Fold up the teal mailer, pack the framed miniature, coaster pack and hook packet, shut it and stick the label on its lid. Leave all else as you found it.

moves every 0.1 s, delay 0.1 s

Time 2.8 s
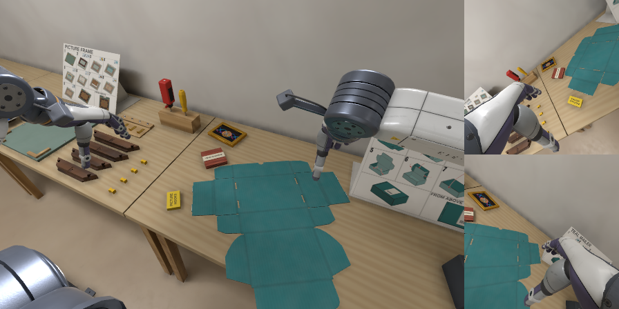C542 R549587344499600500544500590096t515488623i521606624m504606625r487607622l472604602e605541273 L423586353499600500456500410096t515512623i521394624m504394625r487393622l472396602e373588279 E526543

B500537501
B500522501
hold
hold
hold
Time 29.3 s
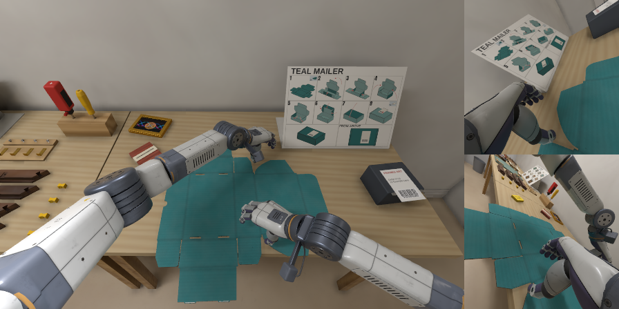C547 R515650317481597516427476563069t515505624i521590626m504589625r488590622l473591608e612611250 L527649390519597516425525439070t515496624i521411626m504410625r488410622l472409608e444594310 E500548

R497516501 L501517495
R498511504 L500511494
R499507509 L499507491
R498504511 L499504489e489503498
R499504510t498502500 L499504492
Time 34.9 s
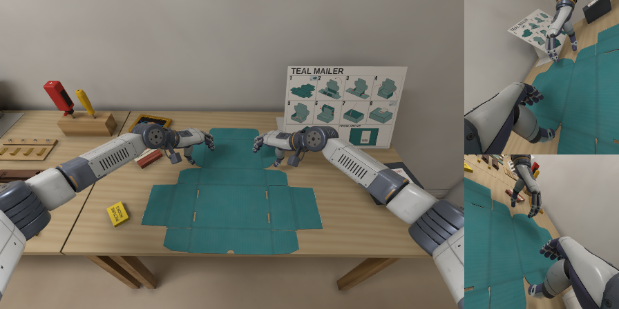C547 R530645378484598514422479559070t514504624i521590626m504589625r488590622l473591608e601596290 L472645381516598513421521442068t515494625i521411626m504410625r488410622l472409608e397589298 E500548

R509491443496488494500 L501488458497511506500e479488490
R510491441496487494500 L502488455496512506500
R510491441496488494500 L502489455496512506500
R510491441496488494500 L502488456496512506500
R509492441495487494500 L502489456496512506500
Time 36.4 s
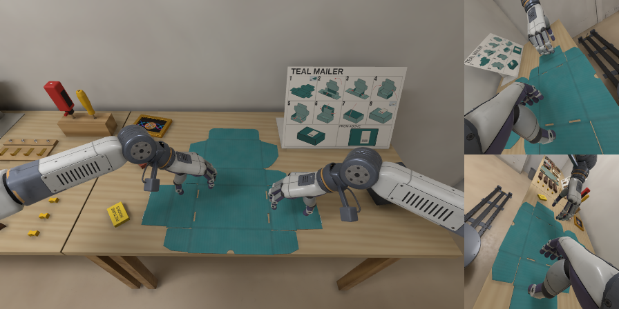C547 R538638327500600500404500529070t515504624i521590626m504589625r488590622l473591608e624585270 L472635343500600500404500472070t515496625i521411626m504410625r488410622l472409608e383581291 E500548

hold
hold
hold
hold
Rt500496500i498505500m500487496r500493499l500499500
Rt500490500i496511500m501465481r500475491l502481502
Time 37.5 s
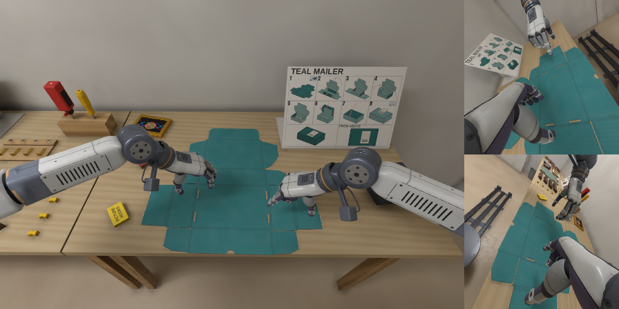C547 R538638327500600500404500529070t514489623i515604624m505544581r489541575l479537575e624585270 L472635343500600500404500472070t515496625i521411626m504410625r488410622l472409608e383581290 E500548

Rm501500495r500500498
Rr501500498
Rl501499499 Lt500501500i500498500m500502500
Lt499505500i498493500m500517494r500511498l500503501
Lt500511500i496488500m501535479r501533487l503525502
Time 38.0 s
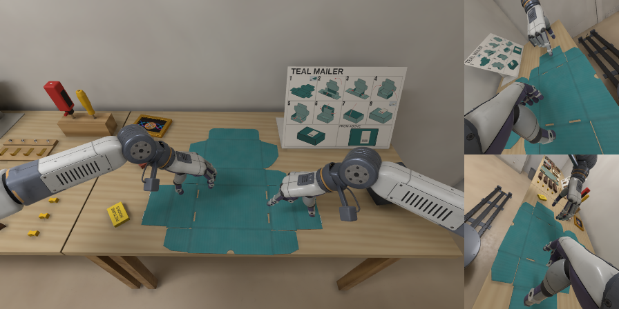C547 R538638327500600500404500529070t515488623i515603625m506544575r490540567l478539560e624585270 L472635343500600500404500472070t515496625i521411626m504411625r488410622l472409608e383581290 E500548

Lt500514499i495488499m502540458r502546464l507548486
Lt500510498i496492498m501525460r502534450l506546461
Lm501509477r501514462l502524454
Lm501502493r501502482l500503471
Lt500501500m500501495l500498487
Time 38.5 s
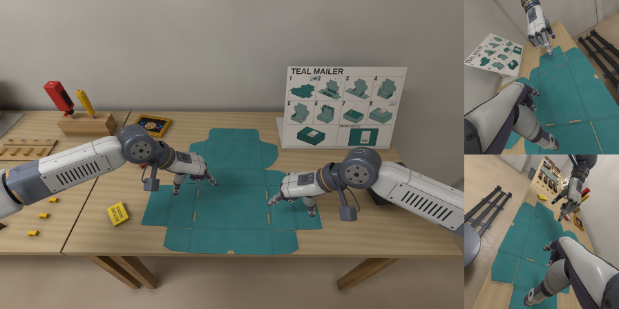C547 R538638327500600500404500529070t515488623i515603625m506544574r490540567l479539560e624585270 L472635343500600500404500472070t515511623i515395624m506455579r490460571l479463573e383581290 E500548

Li500499500r500500498l500499496
Lm500500497l501499497
Ll501500498
hold
hold
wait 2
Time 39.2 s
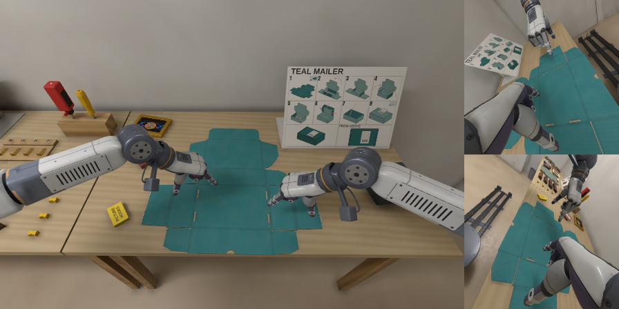C547 R538638327500600500404500529070t515488623i515603625m506544574r490540567l479539560e624585270 L472635343500600500404500472071t515512623i515396624m506456574r490460566l479461559e383581290 E500548

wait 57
R500500499t500502501i500499501 L502501500500501500500t500499500i500501500
R501502496500498501500t500515501i500488501 L511506499500506500500t500489501i500512501
R502504493501496502500t500514501 L520512497500510500500t500487501i500512501e515506513
R502506492501495502500t500511500i500488495 L526516496500513500500t500487499i500510499e520508516
R502506491500495502500t500507495i500489487 L526516497500513500500t500489493i500509491
R502506491500495502500t500510489i501488483 L525517497500512500500t501492498i500505500
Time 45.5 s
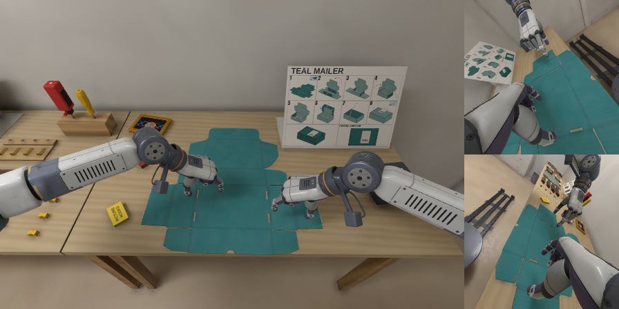C547 R538639324498600500403497524047t516503624i515587623m506544574r490540567l479539560e625585268 L480639342500600500401500485048t515497623i515411625m506456574r490460566l479461559e388582295 E500548

R502506491500495503500t500511483i501490488 L522517496500511500500t501486501i501512500m500500498r500500498l500500498
R502506491500495503500t500509487i500497495 L518517497500509500500t500501499i500501495m500501500r501500500l500500501
R503505491500495503500t500504493i500498499 L514517498500507500500t500499496i500501496m500500501r500500501l500500501
R503505491501494502500t500503498 L508519499500505500500t500493500i500506500m500500499r500500499l500500499
R502505491501494502500t500501499i500497499 L504519499t500503498i500497497m500499500r499500500l501500500
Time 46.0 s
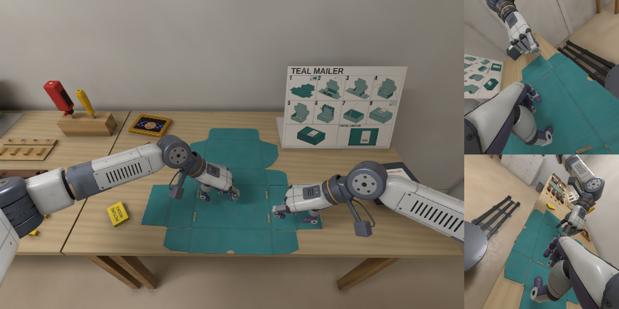C547 R540642320493600500401493515027t516517607i516576608m506544574r490540567l479539560e626584265 L490648340500600500400500502036t516488619i515418619m506457574r490460566l479461560e398588299 E500548

R501506491500495503500t500503499i501495498m500500498r500501498l500501498 L501519499t499500498i500499499
R502506491500495503500t500501500i500499500m499500500r500500499l500501500 L500519500t500491497i501507498m500500498r500499498l500499499
R502506491500495502500i500502501 L500518500t501479495i502520496m500500497r500500497l500500497
R502505492500495502500m500500501l500500501 L500515500t500504499i500497500m500500501r500500501l500500501
R501503495i500501500 L500514500t500509498i499495496r500500502l500500502
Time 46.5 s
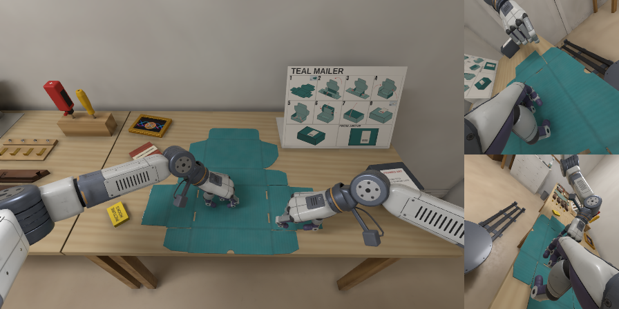C547 R540645315489599500401489505024t516519607i517574608m506543574r491540566l479540560e627585262 L490657340500600500400500503014t516473617i517433616m506456572r490460563l479461557e401592299 E500548

L500513500t500513495i499487497r500500502l500500502
R500501500 L498513500t499510501i499493500
R500501501500500500500 Lt500504502i500498502m500500497r500500498l501500498
Lt499504503i499497503r500500497
Lt499506502i499495502m500500497r500500497l501500497
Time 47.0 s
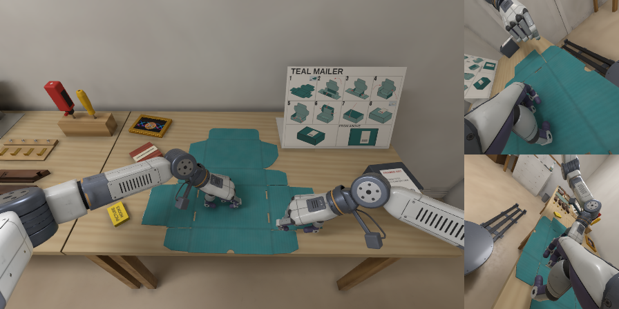C547 R540645315488599500401488504025t516519607i517574608m506544574r490540566l479540560e628585262 L491659341501600501400501503025t516481613i516425614m506456572r490460564l479461558e402594299 E500548

Li499494502m500500497r500500497
Lt500507502m500500497r500499498l500499498
Lt500508502i500493502m500500499
R500501503 Li499493502m500500501r500499500l500500501
Re500497503 Li499492502r500500501
Lt499509502m500500502r500500502
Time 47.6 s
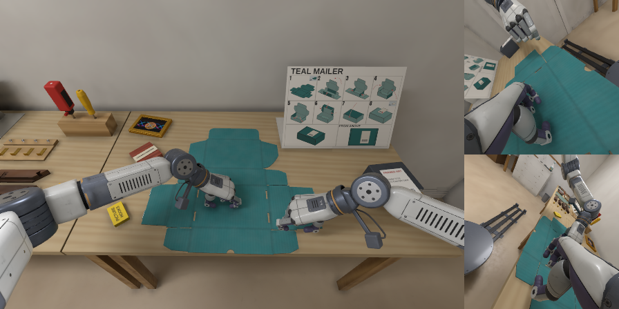C547 R540645315488599500401488504025t516519607i517574608m506544574r490540566l479540560e628585262 L491659341501600501400501503025t516481613i516425614m506456570r490459562l479460556e402594299 E500548

Ll500500501
Lm500501502r500500502
hold
R500507501 Ll501500501
R500519501 Lm500500501
R500530501
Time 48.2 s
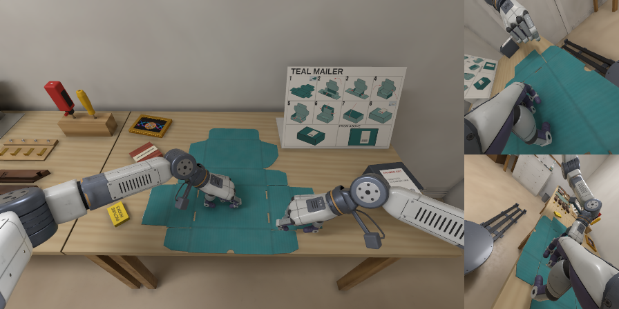C547 R541647315488599500401488504025t516519607i517574608m506544574r490540566l479539560e628584263 L491659341501600501400501503027t515482613i516424614m506457572r490459564l479460558e402594299 E500548

R500533502500499500500
R500529502
R500522501
R498514501
R495507501
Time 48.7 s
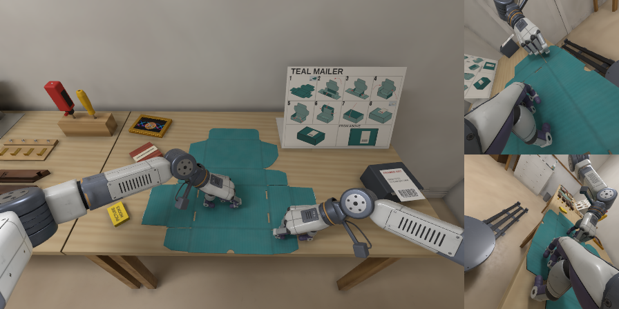C547 R540661315488599500401488503025t516519607i517574608m506544574r490540566l479539560e624590263 L491659341501600501400501503028t515484613i516424614m506457573r490459565l479460558e402594299 E500548

R493502502 Lr500500501
R491502501
R491501501t501501500
R492500501
R493497501t500503499
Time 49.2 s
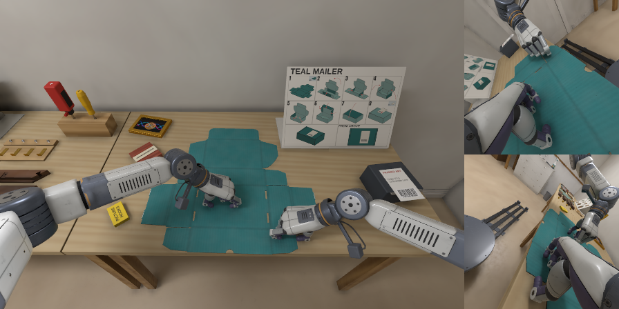C547 R538661315489599501401489503027t517517607i517574608m506544574r490540566l479539560e623592264 L491659341500600501400500503032t515487613i516423614m506457573r490459565l479460558e401594299 E500548

R495492501
R495486501500500504500t500504498 L498511499
R494480502500500508500
R490476502500500512500t499505498
R486474502500500516500t498505497
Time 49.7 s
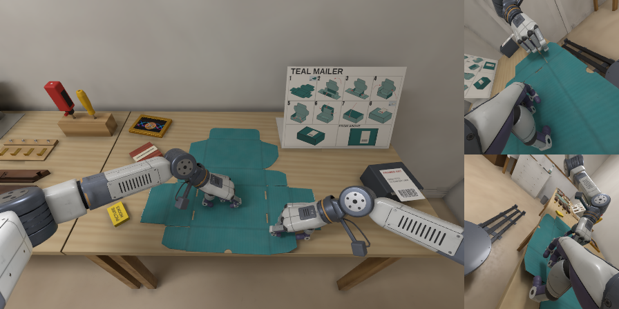C547 R537655315482598501402482503027t518517607i517574608m506544574r490540566l479539560e624591263 L491659341500600501400500503033t514488613i516423614m506457573r490459565l479460558e402594299 E500548

R480476502500500520500
R475481502500500521500
R470490502500500518500t498503499
R468501502500499514500t498501500e486521502
R468510502500499510500t498498502
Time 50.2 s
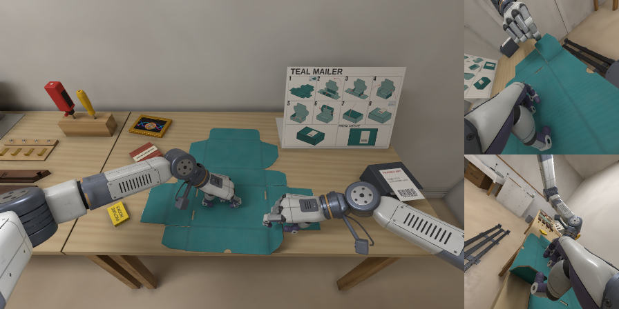C547 R526643316454589502411454503018t517526603i517574608m506544574r491540566l479539560e623594260 L491659342500600501400500503034t513488613i515422614m506457573r490459565l479460558e402594299 E500548

R470517503499500508500t499494503
R474516503499500507500t500496502
R479517501500500505500t500497501
R482518501501500504500t500497501
R481517502
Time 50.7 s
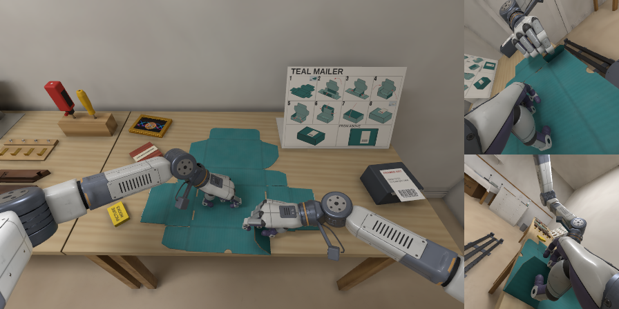C547 R512652316443582502418443502024t515519606i517574608m506544574r490540566l479539560e613607261 L491659341500600501400500503034t514488613i516422614m506457573r490459565l479460558e402594299 E500548

R485514502t501499501
R492507502 L498511499
R502493501499500496500t502500500
R509471500499500491500t502501500
R520456503499500486500t502501499
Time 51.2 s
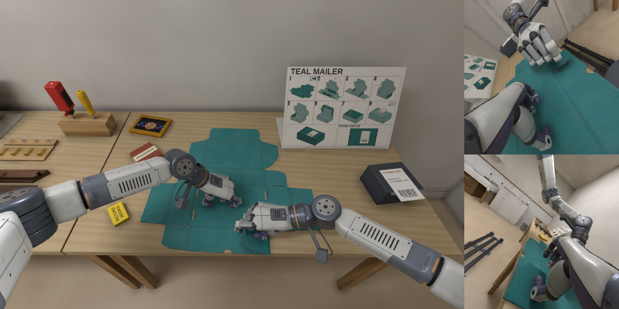C547 R509652316446584501416446502026t517518607i517574608m506544574r491540566l479539560e611608263 L491659341500600501400500503034t514488613i516422614m506457573r490459565l479460558e402594299 E500548

R531456504500500483500t500501500e530451516
R535469515499500483500t499501500e521459515
R533484531499500486500e507475517
R529495546499500488500t499500500e495489522
R526500553499500490500e489494525
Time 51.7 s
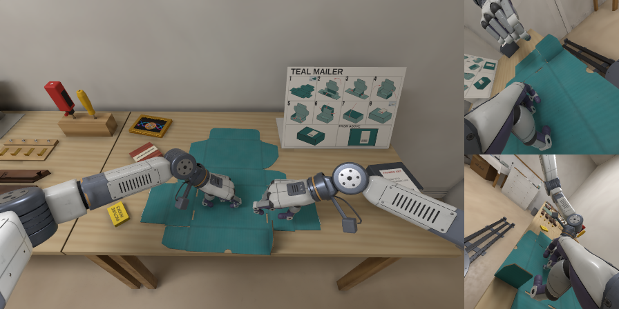C547 R525637324470595501405470503025t517519607i517574608m506544574r491540566l479539560e622589271 L491659341500600501400500503033t514488613i516422614m506457573r490459565l479460558e402594299 E500548

R525501555500500490500
R524503554500500491500
R523506555500500492500
R519511554500500494500
R516518555500500495500
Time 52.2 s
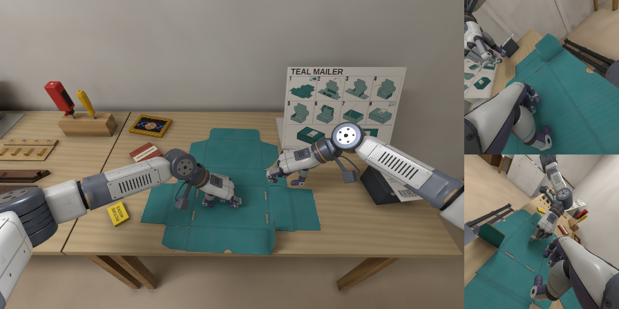C547 R538638350485599500401485503025t517519607i517574608m506544574r491540566l479539560e614588284 L491659341500600501400500503033t514488613i516422614m506457573r490459565l479460558e402594299 E500548

R513524555
R508521542
R504513522
hold
hold
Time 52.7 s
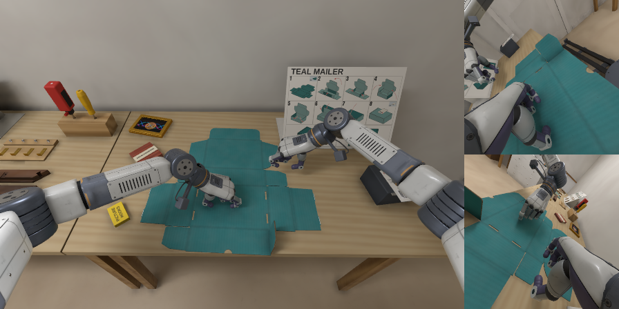C547 R543646369488599500401488503025t517519607i517574608m506544574r491540566l479539560e599589297 L491659341500600501400500503033t514488613i516422614m506457573r490459565l479460558e402594299 E500548

hold
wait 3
R500502502
hold
hold
hold
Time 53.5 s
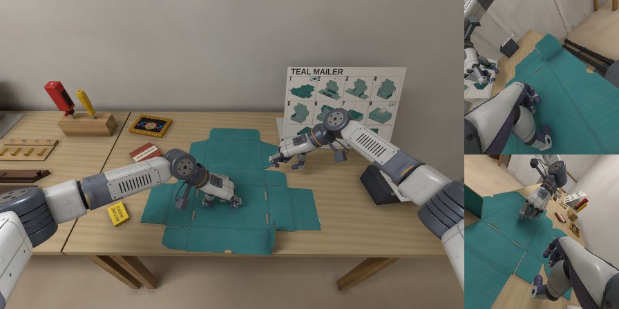C547 R543646369488599500401488503025t517519607i517574608m506544574r490540566l479539560e599590297 L491659341500600501400500503033t514488613i516422614m506457573r490459565l479460558e402594299 E500548

R499514500e499502500
R498526499500501500500
R498534499499502500500
R498531500
R499526500500501500500
R499519501
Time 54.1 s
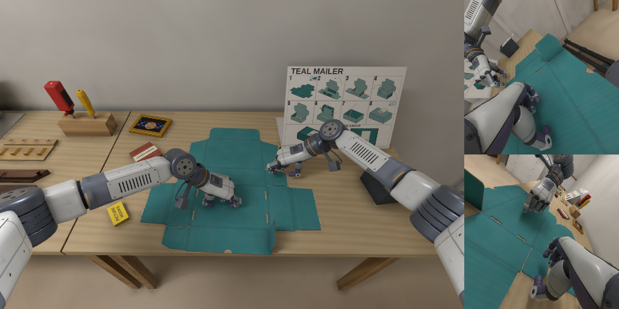C547 R542658368488599500401488505025t517519607i517574608m506544574r491540566l479539560e595594297 L491659341500600501400500503033t514488613i516422614m506457573r490459565l479460558e402594299 E500548

R497510502
R494505502
R491503501
R490503501t500501500
R490502501
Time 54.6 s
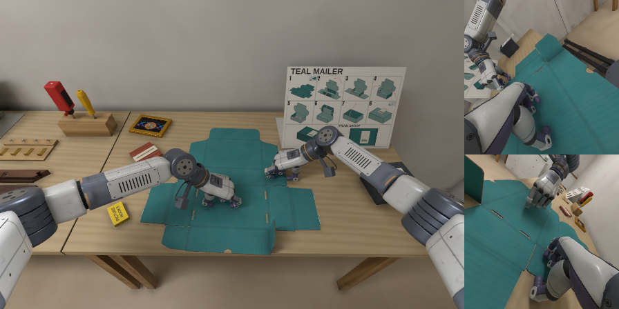C547 R540661369489599501401489505026t517518607i517574608m506544574r491540566l479539560e594595297 L491659341500600501400500503034t514488613i516422614m506457573r490459565l479460558e402594299 E500548

R491500501t500503499
R492496500
R493490500499500503500t500504498
R492483501500500506500t501505498
R489478501500500510500t501506497
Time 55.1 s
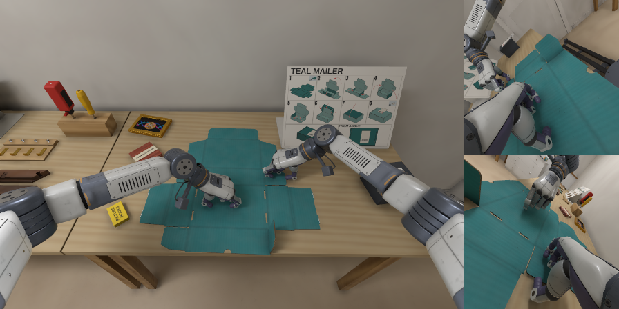C547 R539659369488599501401488506027t516516608i517574608m506544574r491540566l479539560e594595297 L491659341500600501400500503035t514490613i516422614m506457573r490459565l479460558e401594299 E500548

R485476500500499514500e503501496
R484476501500500518500e501504496
R484479503501500520500t500499501e497507496
R480485503501500519500t500498501
R474493502500500515500
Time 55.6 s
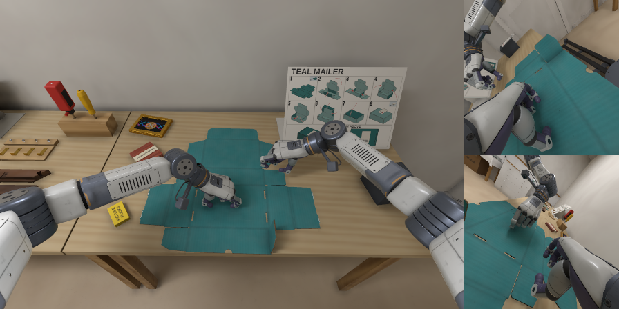C547 R532647369464593502407464505022t517522605i517574608m506544574r491540566l479539560e595596295 L491659341500600501400500503035t514490613i515421614m506457573r490459565l479460558e402594299 E500548

R471501503500500511500
R472510503500500508500
R474514503500500506500
R478518502500500505500
R481519502500500504500
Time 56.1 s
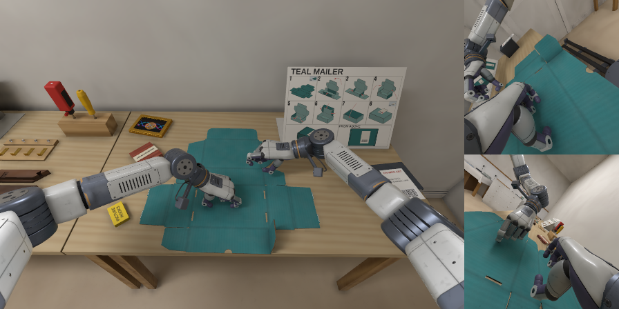C547 R518648370446584503416446505024t517520606i517574608m506544574r491540566l479539560e586602296 L491659341500600501400500503036t514490613i515421614m506457573r490459565l479460558e402594299 E500548

R482519502500500503500
R483516503
R488511502
R496501502500500499500
R507481501500500493500t499499501e523491499
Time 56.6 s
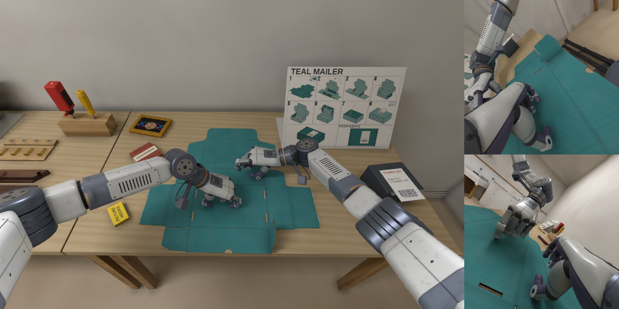C547 R509655370443582503418443504024t517520606i517574608m506544574r491540566l479539560e576605298 L491659341500600501400500503035t514490613i515421614m506457573r490459565l479460558e402594299 E500548

R516461501499500487500e541479500
R528452500499500483500e548469502
R534461498499500482500
R525477500499500488500
R511491501499500495500
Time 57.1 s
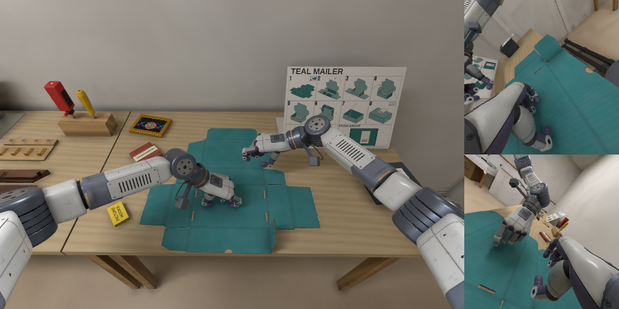C547 R519639369462592502408462505025t516519607i517574608m506544574r491540566l479539560e593595298 L491659341500600501400500503035t514490613i515421614m506457573r490459565l479460558e402594299 E500548

hold
hold
hold
hold
R499500481499505492500t499492507i499508508 L486497507499497500500t502486492i502510492r500500499
R498498460497510485500t499491508 L472482516499494500500t502479490i503517489m500500498r500500497l500500498e481485497
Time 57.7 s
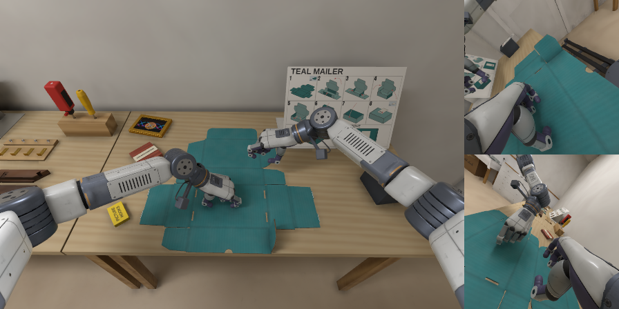C547 R522636369466594502406466505025t516519607i517574608m506544574r491540566l479539560e595592298 L491659341500600501400500503035t514489613i515421614m506457573r490459565l479460558e402594299 E500548

R497496445497512482500i499508506 L464466524500491500500t503476487i504522486m500500497
R494496445498511483500t499497503 L465461523500492500500t500504499i499495500m500500502r500500502l500500502
R488502454498506485500 L465466524500493499500i498488504m500500502r500500502l500500502
R486506470498502490500t500499500 L470477524500496498500m500500502r500500502
R490506487 L482490515m500500501r500500501l500500501
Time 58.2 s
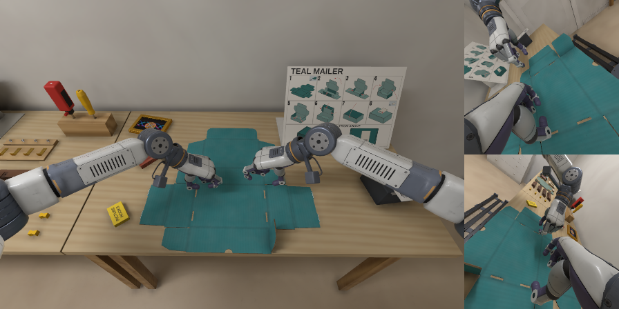C547 R519636345495600501402495521039t514510616i515584616m506544574r491540566l479539560e609585291 L473644352501600501401501490021t516478606i517428607m506457573r490459565l479460559e391584297 E500548

hold
hold
R500500499500500500500 L500499500
R499500497500500499500 L497498502
R495503494500498498500 L492498507
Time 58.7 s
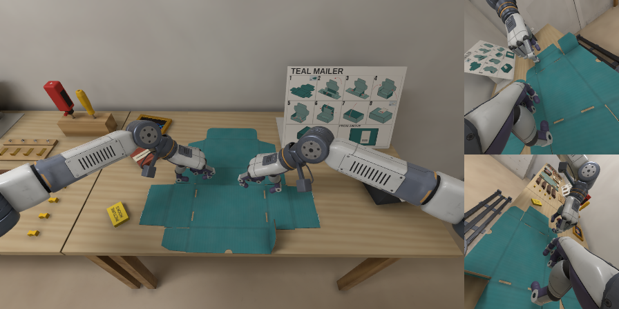C547 R518637342497600501402497522040t515509615i515584616m506544574r491540566l479539560e608585291 L471642354502600500401502490024t516481606i516426607m506457574r490459566l479460560e390584296 E500548

R484511494500493498500 L481500518500502498500
R472520495500489498500 L470503529500505495500
R469528498499488499500 L463509538500509493500
R473532500500489499500 L463514538500510492500
R485535501500493500500 L477511524500508495500
